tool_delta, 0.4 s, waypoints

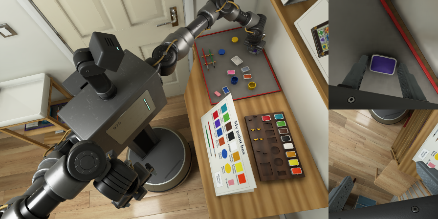R -184 688 64, 0 100 0, 67 0 74, 110. L 379 1147 901, 18 95 24, 79 0 -61, 53. Base. Camera 1178, -14 90 42, 99 16 0

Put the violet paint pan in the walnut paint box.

R500500500 L499500500500500500486 B500500500
